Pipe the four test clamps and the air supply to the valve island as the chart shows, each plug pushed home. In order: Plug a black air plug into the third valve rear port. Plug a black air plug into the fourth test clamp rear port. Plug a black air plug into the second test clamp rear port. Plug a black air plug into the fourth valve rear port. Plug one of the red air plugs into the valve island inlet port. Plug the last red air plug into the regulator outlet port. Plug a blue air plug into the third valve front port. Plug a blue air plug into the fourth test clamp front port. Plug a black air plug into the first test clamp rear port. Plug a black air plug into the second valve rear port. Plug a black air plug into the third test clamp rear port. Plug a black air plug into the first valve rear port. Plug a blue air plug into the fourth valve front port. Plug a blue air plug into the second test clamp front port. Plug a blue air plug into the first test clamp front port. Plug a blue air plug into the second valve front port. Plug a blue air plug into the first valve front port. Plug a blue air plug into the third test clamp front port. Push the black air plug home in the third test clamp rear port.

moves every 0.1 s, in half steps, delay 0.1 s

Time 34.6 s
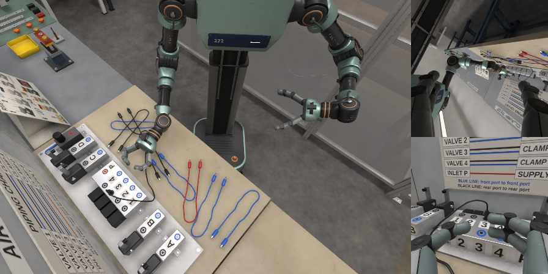C559 R431709336455504411411493544024t500478629i512520630m488520631e459682463 L580677386410534526487536408126t500575645i512426647m488426647e656656447

R557506509506452487500
R552506518515446491500
R545506522521444494500
R536506526528444499500
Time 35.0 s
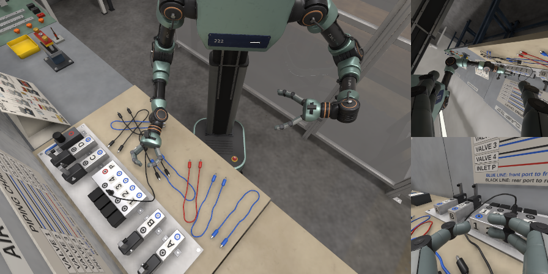C559 R443711338488513402401499512024t500478629i512520630m488520631e453679470 L580677386410534526487536408126t500575645i512426647m488426647e656656447

R526506528533446504500
R520504531536450505500
R516504531540452506500
R509504535545460510500
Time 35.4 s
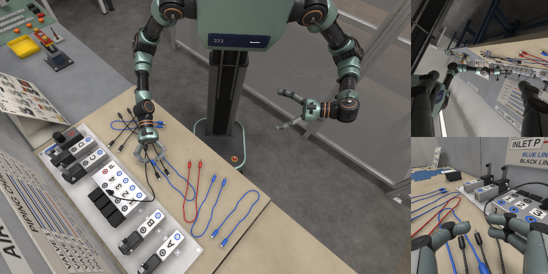C559 R450714344524537410403499474024t500478629i512520630m488520631e433669472 L579677386410534526487536408126t500575645i512426647m488426647e656656447

R503506538551470510500
R496510544557486509500
R490510545559498509500
R486510545557512509500
